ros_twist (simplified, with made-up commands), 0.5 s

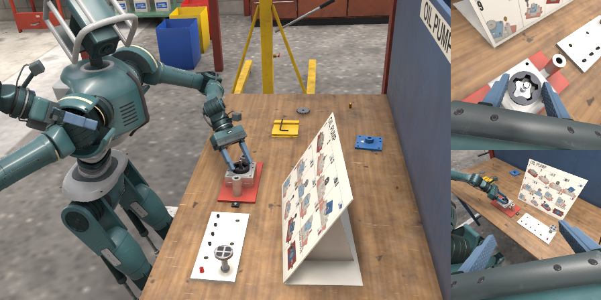R 170 -388 1285, 68 47 -56, 68 -68 26, 110. L 452 1 933, 46 -53 -71, -75 -66 1, 57. Base. Camera 692 -1251 1743, -19 84 -51, 98 18 -8

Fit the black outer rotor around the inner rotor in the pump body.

right_twist: {linear: {x: 0.000, y: 0.000, z: 0.000}, angular: {x: 0.00, y: 0.00, z: 0.00}}
right_gripper: {position: 0.110}
left_twist: {linear: {x: 0.000, y: 0.000, z: -0.010}, angular: {x: 0.00, y: 0.01, z: 0.00}}
left_gripper: {position: 0.047}
cmd_vel: {linear: {x: 0.000, y: 0.000}, angular: {z: 0.000}}
